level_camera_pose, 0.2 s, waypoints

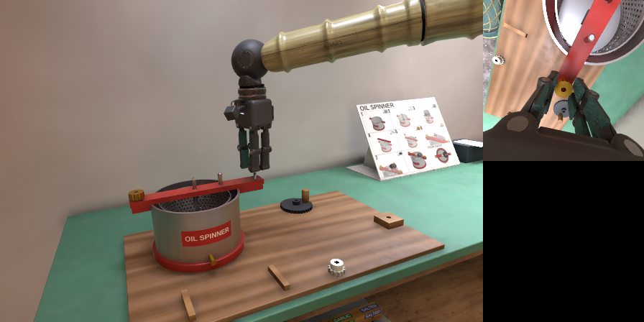R 22 209 720, 0 100 0, -52 0 85, 29. Camera 410, -1 28 96, 100 5 0
R505552430500600500448500585029

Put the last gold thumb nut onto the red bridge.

R505553430500600500449500586018
